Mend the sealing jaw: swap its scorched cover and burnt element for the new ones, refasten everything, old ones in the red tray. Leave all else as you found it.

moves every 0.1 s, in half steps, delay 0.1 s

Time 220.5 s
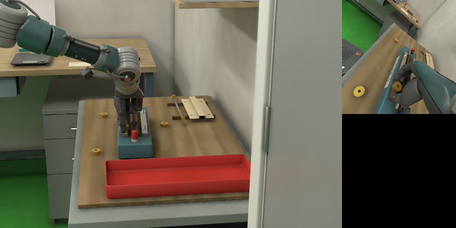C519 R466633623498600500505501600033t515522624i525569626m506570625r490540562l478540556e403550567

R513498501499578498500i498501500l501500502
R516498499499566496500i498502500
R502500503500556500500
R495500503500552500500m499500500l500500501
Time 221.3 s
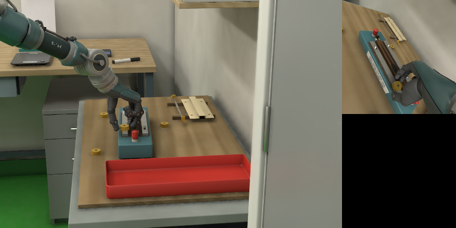C519 R467633624499600500584501555032t515524624i524570625m506570625r490540566l479540559e394544562

R500498500499570498500t500502500i500499500m500499501
R501498502499584498500t500505500i500496500m500496500
R501500502500598500500t500505500m500495500
R501500502500608500500t500505500i500495500m500495500
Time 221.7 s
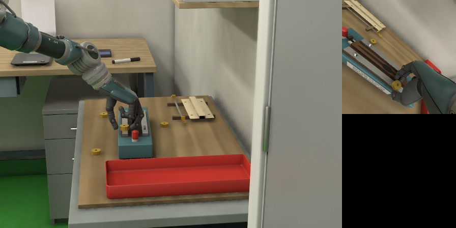C519 R467633623499600500600501508028t515525624i524568625m506568625r490540566l478539560e394549563

R498498501500612500500t500505500i500496500m500495500
R498498501498612501500t500500499i500496500m500495500
R498500501498608501500t500499500i500501500m500495500
R497500502498574501500t502507498i499498499m500499499
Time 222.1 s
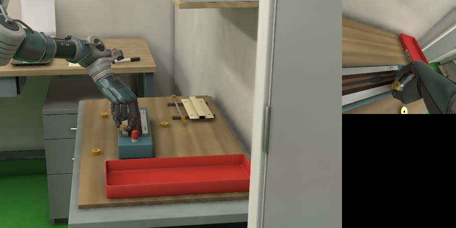C519 R467632623500600501575501434020t514528625i524563626m506562625r490540566l478539560e403563572

R495500503498532501500t503516497i499495499m500497498r500500498l501501498
Rt503521494i499492498m500493496r500500497
Rt502515496i499494498m500494497l501500497
R498500501499498503500t502516496i499493498m500493497r500500497l501500497
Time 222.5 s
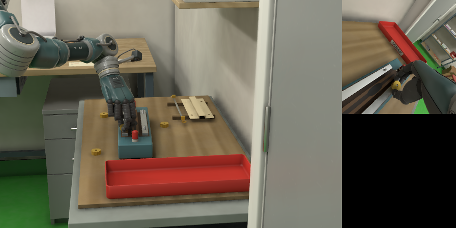C519 R467633623500600501550500413018t515530624i524562625m506563625r490540564l479539558e407570578

R498500501498464501500t502517495i498492498m500492497r500500497
R498500501500420500500t502518495r500500497l500500498
R498498501500396500500t502518494i499492497r500500497l500500498e452426438
R499500503500390500500l500500498
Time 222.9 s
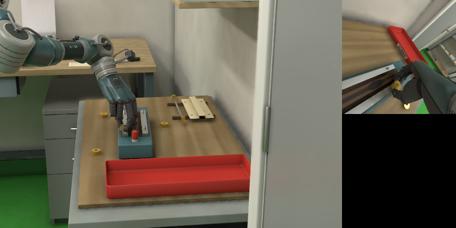C519 R467633623499600500571501430018t515529625i523562626m507562625r490540561l479539555e404565574

R499500503500388500500m499493497r500501497l500501498
R498500504502390499500
R498500504503402501500
R496500505503416501500r499501499l500501499
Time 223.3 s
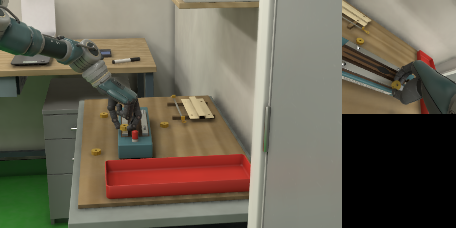C519 R467633623499600499600501501018t516530624i524562625m506562625r491541558l479540553e394551564

R496500505502430499500
R498498504502440499500
R498498504500446500500t501517495m500492497r500501499l500501499
R498500504500450500500t501516496i498492498m500493497e513486501
